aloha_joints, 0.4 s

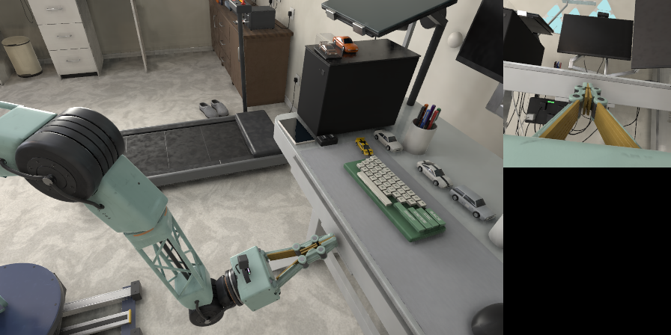R joints 26 91 72 -24 -96 7, 1093 -362 805, 93 0 37, 0 -100 0, 0. Torso joints 143. Base. Camera 773 -738 1421, 23 73 -64, 96 -29 2
[0.449, 1.589, 1.252, -0.415, -1.677, 0.129, 0.00, 0.143, 0.000, 0.000, 0.000]

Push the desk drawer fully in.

[0.445, 1.594, 1.228, -0.411, -1.662, 0.135, 0.00, 0.143, 0.000, 0.000, 0.000]
